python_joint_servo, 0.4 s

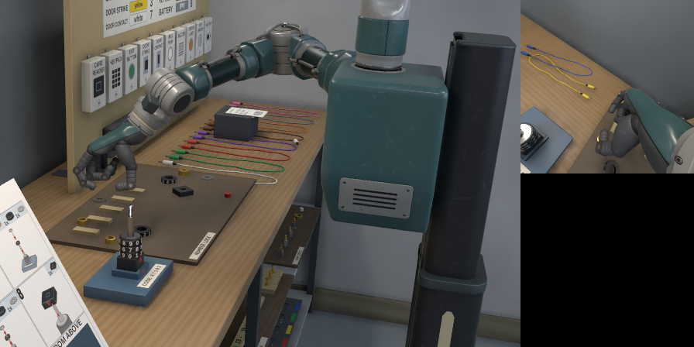R joints 96 57 -105 118 61 -47 68, 527 -95 119, -4 26 -97, 98 19 1, 21, tips 17 22 106, 17 72 108, 6 43 74, -9 40 66, -21 39 60. Torso joints 646. Base. Camera 16 1088 605, 17 -93 -32, -98 -20 6
arm.servo_j([1.681, 0.996, -1.840, 2.057, 1.068, -0.818, 1.179])
arm.gripper.move(0.021)
arm.move_thumb(0.017, 0.022, 0.106)
arm.move_index(0.017, 0.072, 0.108)
arm.move_middle(0.006, 0.043, 0.074)
arm.move_ring(-0.009, 0.040, 0.066)
arm.move_little(-0.021, 0.039, 0.060)
torso.move(0.646)
base.move(0.000, 0.000, 0.000)

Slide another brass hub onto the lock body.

arm.servo_j([1.552, 1.002, -1.839, 1.909, 0.875, -0.824, 1.396])
arm.move_thumb(0.017, 0.021, 0.106)
arm.move_index(0.016, 0.072, 0.108)
arm.move_ring(-0.010, 0.040, 0.065)
torso.move(0.647)
